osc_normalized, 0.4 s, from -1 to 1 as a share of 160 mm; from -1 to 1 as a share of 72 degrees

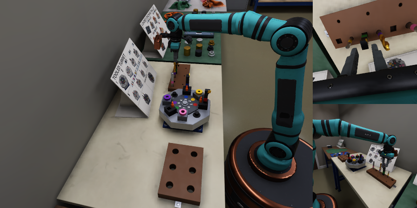R 683 -350 939, 0 -1 -100, 4 100 -1, 29. Camera 557 710 1573, 19 -70 -69, -98 -19 -7

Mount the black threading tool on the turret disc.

[0.001, 0.002, -0.034, 0.004, 0.002, 0.003, 0.47]
